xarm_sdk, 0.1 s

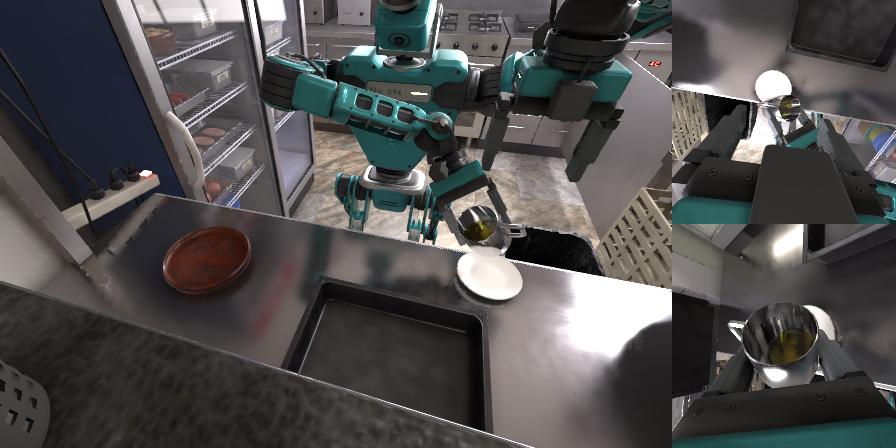R 398 220 980, 48 59 -65, 20 -79 -57, 75. L 471 228 1168, 0 0 -100, 0 -100 0, 94. Camera 894 96 1397, -70 -24 -67, -29 96 -3
right.set_servo_cartesian([397.6, 220.5, 979.9, -138.5, -30.1, -9.8])
right.set_gripper_position(677)
left.set_servo_cartesian([471.4, 227.8, 1167.9, 180.0, -0.1, 0.0])
left.set_gripper_position(850)

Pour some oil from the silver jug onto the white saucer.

right.set_servo_cartesian([388.3, 244.2, 972.3, -133.2, -22.5, -9.7])
right.set_gripper_position(506)
left.set_servo_cartesian([471.3, 227.8, 1168.0, 180.0, -0.1, 0.0])
